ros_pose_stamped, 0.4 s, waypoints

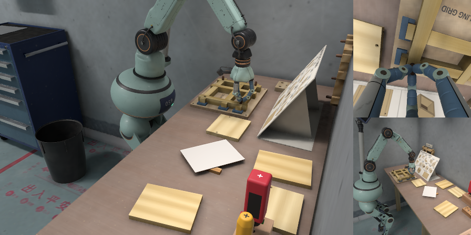R 437 -43 67, 2 4 -100, 25 97 4, 4, tips 0 -8 145, 8 4 145, -12 6 145. Base. Camera 774 -1178 620, -44 76 -48, 87 49 -2
pose: {position: {x: 0.4371, y: -0.0429, z: 0.0675}, orientation: {x: 0.127, y: 0.992, z: 0.019, w: 0.010}}
gripper: {position: 0.0037}
thumb: {thumb_x: 0.0000, thumb_y: -0.0077, thumb_z: 0.1449}
index: {index_x: 0.0076, index_y: 0.0044, index_z: 0.1449}
middle: {middle_x: -0.0115, middle_y: 0.0063, middle_z: 0.1453}
base: {forward: 0.0000, left: 0.0000, turn_left: 0.000}

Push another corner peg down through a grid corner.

pose: {position: {x: 0.4371, y: -0.0429, z: 0.0475}, orientation: {x: 0.127, y: 0.992, z: 0.019, w: 0.008}}
gripper: {position: 0.0162}
thumb: {thumb_x: 0.0000, thumb_y: 0.0123, thumb_z: 0.1329}
index: {index_x: -0.0174, index_y: -0.0105, index_z: 0.1249}
middle: {middle_x: 0.0144, middle_y: -0.0087, middle_z: 0.1263}
base: {forward: 0.0000, left: 0.0005, turn_left: 0.000}
